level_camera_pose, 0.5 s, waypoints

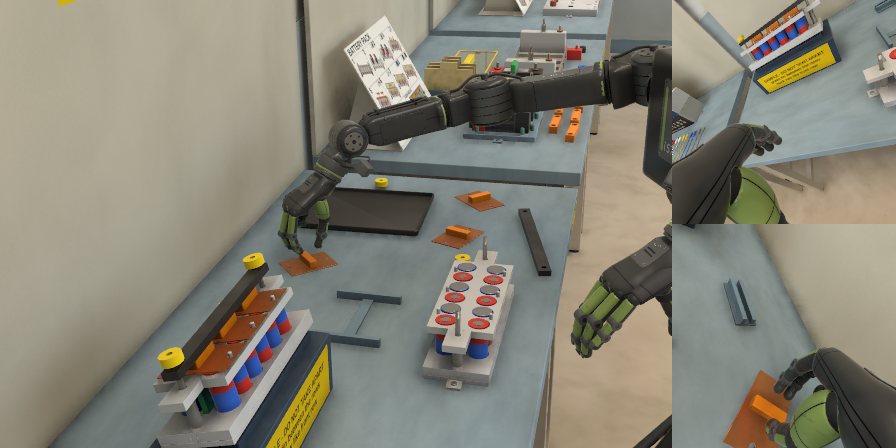R -88 779 1668, 0 100 0, -90 0 -44, 28, tips 15 25 124, 24 68 125, 7 69 126, -10 40 66, -22 39 60. L 342 622 1026, 1 100 0, 99 -1 13, 96, tips 15 16 120, 21 -110 122, 4 -110 123, -12 -111 120, -28 -108 100. Base. Camera 822, -2 40 91, 100 4 0
R478695667500600500410500456028t500500500i500500500m500500500r500500500l500500500 L585656507501600500599499513096t500500500i500500500m500500500r500500500l500500500 B500500500

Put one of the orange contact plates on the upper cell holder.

R478701667500600500410500456028t499499499i500501500r500501499l501499500 Lm500501500l500499499 B501500500
